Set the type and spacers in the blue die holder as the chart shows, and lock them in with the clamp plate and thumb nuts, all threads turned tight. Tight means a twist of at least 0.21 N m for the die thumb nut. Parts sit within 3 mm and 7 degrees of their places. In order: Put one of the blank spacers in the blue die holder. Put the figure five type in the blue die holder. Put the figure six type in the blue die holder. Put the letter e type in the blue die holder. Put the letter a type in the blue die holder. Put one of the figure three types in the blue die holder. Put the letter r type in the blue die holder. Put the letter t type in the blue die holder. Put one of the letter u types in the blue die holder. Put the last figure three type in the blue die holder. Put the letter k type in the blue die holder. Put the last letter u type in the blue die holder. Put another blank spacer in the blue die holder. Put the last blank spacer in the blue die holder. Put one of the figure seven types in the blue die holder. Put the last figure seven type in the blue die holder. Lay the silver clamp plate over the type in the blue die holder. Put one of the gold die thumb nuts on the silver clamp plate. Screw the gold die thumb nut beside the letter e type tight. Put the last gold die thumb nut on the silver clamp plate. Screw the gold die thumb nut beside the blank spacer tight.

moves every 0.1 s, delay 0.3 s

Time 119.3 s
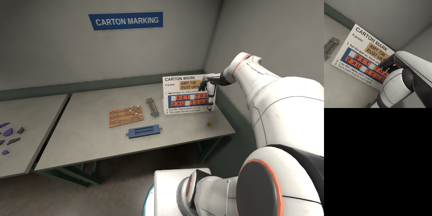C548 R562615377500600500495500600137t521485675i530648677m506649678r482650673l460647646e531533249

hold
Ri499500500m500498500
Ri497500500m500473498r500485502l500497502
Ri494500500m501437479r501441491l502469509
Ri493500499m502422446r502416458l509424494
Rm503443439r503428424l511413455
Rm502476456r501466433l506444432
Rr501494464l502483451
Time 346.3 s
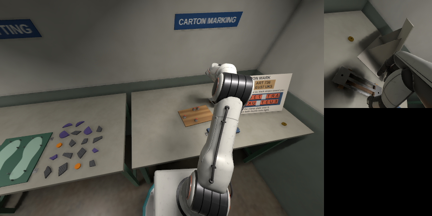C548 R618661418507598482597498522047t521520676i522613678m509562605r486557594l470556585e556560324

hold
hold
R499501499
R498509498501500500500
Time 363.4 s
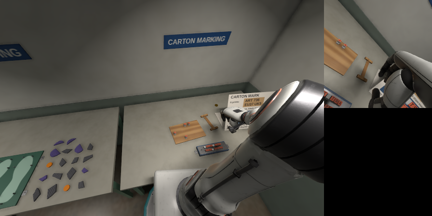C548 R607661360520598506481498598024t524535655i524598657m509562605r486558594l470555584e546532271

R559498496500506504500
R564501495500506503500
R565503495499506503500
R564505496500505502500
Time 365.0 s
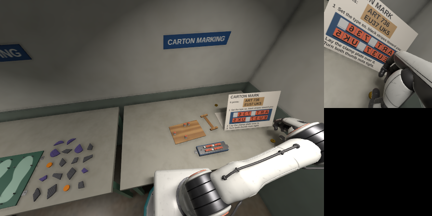C548 R703682354500600501510499599024t524535655i524598657m509562605r486558594l470555584e611579288

R503511501
hold
hold
hold
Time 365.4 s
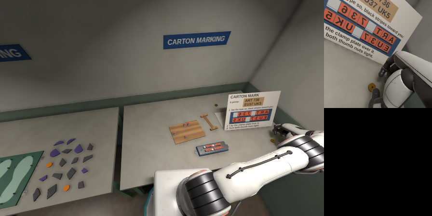C548 R710696354499600502513499599024t524535655i524598657m509562605r486558594l470555584e618598288

hold
hold
hold
R498499501
hold
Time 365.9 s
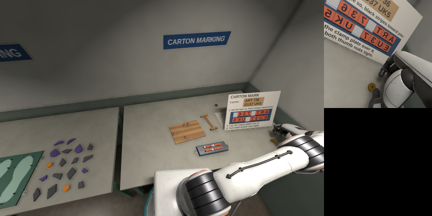C548 R711697354500600502514498599024t524535655i524598657m509562605r486558594l470555584e618598288

hold
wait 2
R500502499500501500500
R500504499
R499505499500502500500
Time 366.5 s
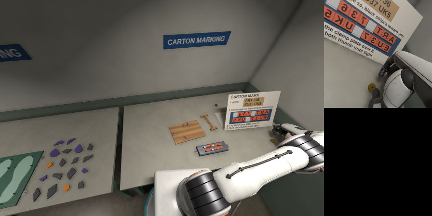C548 R710697354500600502514498599024t524535655i524598657m509562605r486558594l470555584e618598288

R499504499
R500504499500502499500
R500505499500502499500
R500505499500502500500
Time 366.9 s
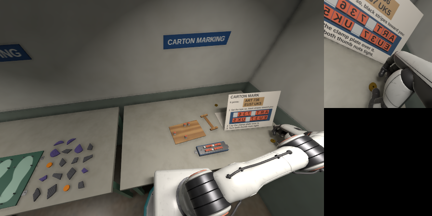C548 R710699354500600502516498599024t524535655i524598657m509562605r486558594l470555584e618598288

R499505499
R499505499
R499504500
R499504500
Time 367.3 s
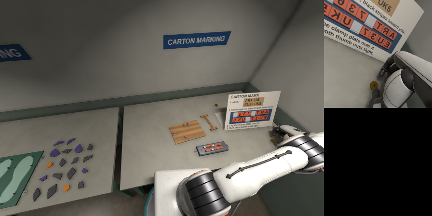C548 R711701354500600502518498598024t524535655i524598657m509562605r486558594l470555584e618599288

R499504500
R499505500
R499505500
R499505499
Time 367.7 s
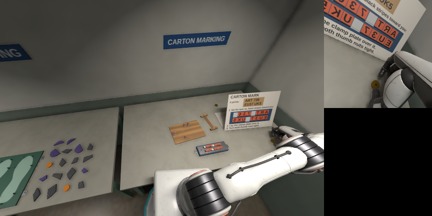C548 R711704354500600502518498598024t524535655i524598657m509562605r486558594l470555584e619600289

R499504499
R500504500
R500503500
R499502500
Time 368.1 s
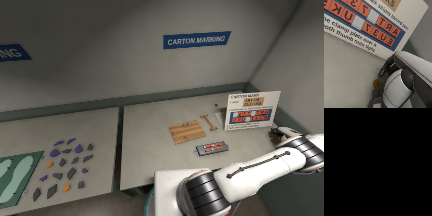C548 R711706354500600502518498598024t524535655i524598657m509562605r486558594l470555584e619602289

R499501499
R498502499
R499502500
R499502500
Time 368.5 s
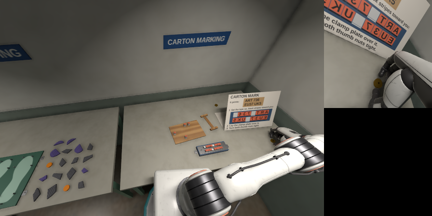C548 R711708354500600502518498598024t524535655i524598657m509562605r486558594l470555584e619603289

R499503500
R499499499
hold
hold
